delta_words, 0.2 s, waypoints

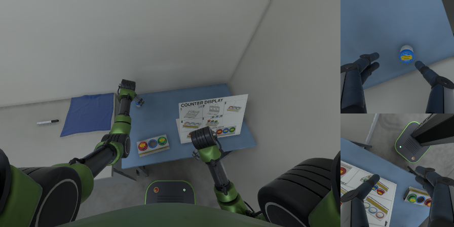R 169 722 207, -2 99 -13, -72 -11 -69, 78, tips 0 -48 146, 12 47 147, -12 47 147. L -240 811 591, 23 97 11, -80 12 59, 77, tips 0 48 145, 12 -46 147, -12 -47 146. Base. Camera 910, 0 86 51, 100 0 0

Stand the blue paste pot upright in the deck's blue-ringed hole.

R near 1 open 1t500500500i500500500m500500500 L left 5 down 11 away 27 tipnear 4 cw 17 tipleft 14t500500500i500499500m500500500 B500500499
